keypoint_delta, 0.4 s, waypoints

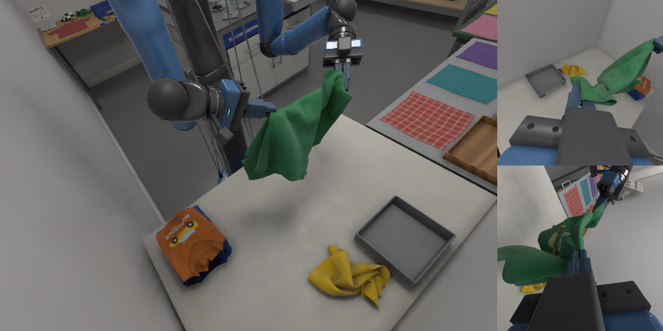R -12 361 441, 82 49 30, 46 -87 17, 4. L 182 409 551, -13 48 -87, -99 0 15, 7. Base. Camera 796, -13 78 61, 99 16 0

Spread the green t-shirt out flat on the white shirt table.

R494516500499507492504499493 L508463498487499503495499498 B500500500
